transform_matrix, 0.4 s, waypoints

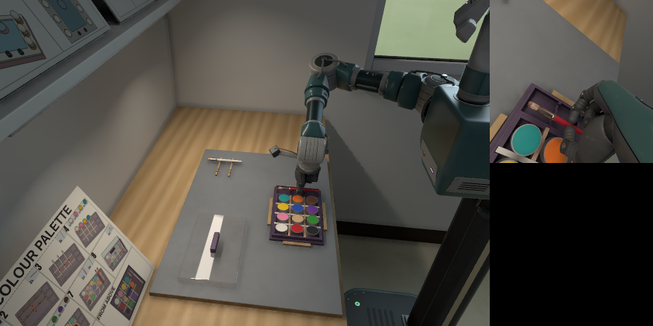R 411 -106 42, 2 15 -99, -5 -99 -15, 0, tips 18 34 107, 20 52 108, 6 45 64, -10 42 57, -21 41 52. Base. Camera 475 836 798, 10 -81 -57, -99 -13 1
matrix: 0.999 -0.050 0.019 0.411 -0.053 -0.987 0.152 -0.106 0.011 -0.152 -0.988 0.042; gripper: 0.000; thumb: 0.018 0.034 0.107; index: 0.020 0.052 0.108; middle: 0.006 0.045 0.064; ring: -0.010 0.042 0.057; little: -0.021 0.041 0.052
base: 0.000 0.000 0.000

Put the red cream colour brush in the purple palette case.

matrix: 0.999 -0.044 0.029 0.411 -0.048 -0.988 0.150 -0.107 0.022 -0.151 -0.988 0.033; thumb: 0.018 0.036 0.105; index: 0.020 0.048 0.105; ring: -0.011 0.042 0.058
